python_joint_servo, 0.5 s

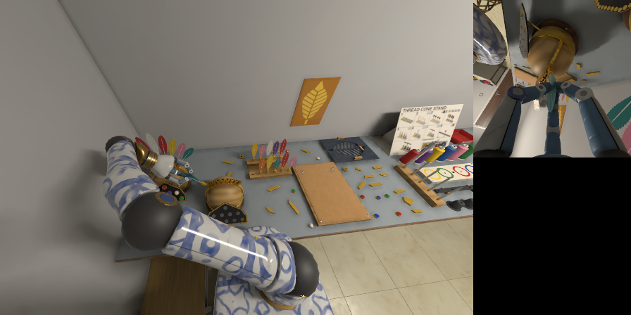R joints -80 53 -51 70 5 95 34, 411 296 1078, 4 -65 -76, 100 2 4, 2, tips 0 -9 145, 8 6 147, -6 6 147. Torso joints 586. Base. Camera 19 142 1609, 67 -7 -74, -11 -99 0
arm.servo_j([-1.394, 0.933, -0.892, 1.214, 0.088, 1.651, 0.588])
arm.gripper.move(0.002)
arm.move_thumb(0.000, -0.009, 0.145)
arm.move_index(0.008, 0.006, 0.147)
arm.move_middle(-0.006, 0.006, 0.147)
torso.move(0.586)
base.move(0.000, 0.000, 0.000)

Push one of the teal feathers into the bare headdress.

arm.servo_j([-1.371, 0.944, -0.885, 1.113, 0.087, 1.732, 0.588])
arm.gripper.move(0.035)
arm.move_thumb(0.000, -0.026, 0.146)
arm.move_index(0.021, 0.012, 0.147)
arm.move_middle(-0.022, 0.013, 0.146)
base.move(0.000, 0.000, 0.001)
